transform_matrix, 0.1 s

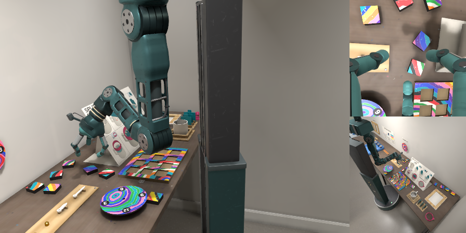R 353 -206 144, 32 -25 -92, -71 -71 -5, 70, tips 0 -44 152, 37 21 153, -37 22 153. Base. Camera 35 797 602, -2 -94 -33, -100 5 -6
matrix: 0.634 -0.707 0.315 0.353 -0.664 -0.706 -0.246 -0.206 0.397 -0.054 -0.916 0.144; gripper: 0.070; thumb: 0.000 -0.044 0.152; index: 0.037 0.021 0.153; middle: -0.037 0.022 0.153
base: 0.000 0.000 0.000

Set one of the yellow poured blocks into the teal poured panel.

matrix: 0.711 -0.640 0.291 0.416 -0.618 -0.766 -0.174 -0.196 0.334 -0.056 -0.941 0.125; index: 0.038 0.021 0.153; middle: -0.038 0.021 0.153
